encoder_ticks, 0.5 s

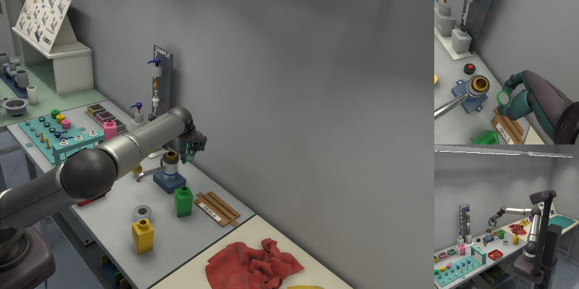R joints 68 49 76 85 -46 45 -3, 618 -151 162, 3 0 -100, 98 20 2, 34, tips 15 22 124, 24 71 125, 6 71 125, -10 43 56, -22 42 51. Torso joints 564. Base. Camera -160 -702 857, 72 41 -55, 56 -82 13
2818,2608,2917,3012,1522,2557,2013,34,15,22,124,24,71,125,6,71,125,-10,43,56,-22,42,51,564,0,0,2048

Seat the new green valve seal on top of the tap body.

2776,2583,2927,3066,1518,2533,2053,19,16,37,121,23,63,124,6,63,123,-10,44,56,-22,42,51,564,0,0,2048
